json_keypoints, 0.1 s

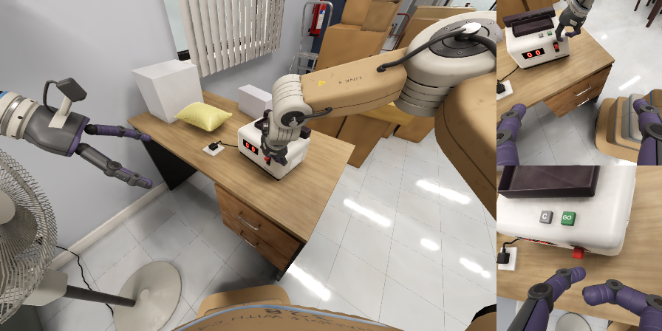R 535 -142 167, 52 -6 -85, -66 -66 -35, 0, tips 0 0 146, 0 12 108. L 378 171 343, 18 -68 -71, -96 -27 1, 126, tips 0 75 146, 0 -74 147. Camera 103 -8 576, 69 -9 -72, -13 -99 0
{"right": {"points": [472.7, -134.8, 269.4, 541.5, -135.2, 170.6, 528.3, -148.4, 163.5], "thumb": [0.0, -0.1, 145.9], "index": [0.0, 11.5, 108.1]}, "left": {"points": [356.3, 252.6, 428.3, 308.0, 151.7, 343.3, 448.7, 191.1, 342.1], "thumb": [0.0, 74.6, 146.0], "index": [0.0, -74.1, 146.5]}}

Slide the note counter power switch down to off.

{"right": {"points": [474.9, -134.8, 267.2, 544.1, -135.9, 168.6, 530.8, -149.0, 161.5], "thumb": [0.0, -0.5, 146.0], "index": [0.0, 12.1, 108.5]}, "left": {"points": [356.1, 252.2, 428.4, 307.8, 151.3, 343.4, 448.5, 190.7, 342.2]}}
